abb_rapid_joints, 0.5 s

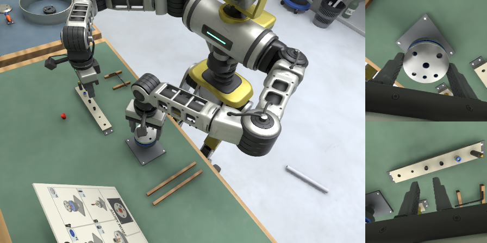R joints 80 51 -76 102 -95 97 -114, 449 -234 122, 0 0 -100, -27 -96 0, 24. L joints 94 16 -98 96 -87 83 -74, 412 7 98, 0 0 -100, 44 -90 0, 75. Torso joints 430. Base. Camera 699 308 756, -50 -31 -81, -67 73 14
T_ROB_R: MoveAbsJ [80.3,51.0,-76.0,102.3,-94.6,97.4,-114.1], vmax, fine, tool0;
T_ROB_R: g_MoveTo 24.5;
T_ROB_L: MoveAbsJ [94.3,15.8,-98.3,96.0,-86.8,82.7,-74.0], vmax, fine, tool0;
T_ROB_L: g_MoveTo 74.8;
Set_torso [430.5];
Set_base [0.0,0.0,0.0];

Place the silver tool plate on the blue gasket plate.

T_ROB_R: g_MoveTo 28.5;
T_ROB_L: MoveAbsJ [93.5,15.7,-98.8,95.9,-87.5,82.0,-74.0], vmax, fine, tool0;
T_ROB_L: g_MoveTo 89.8;
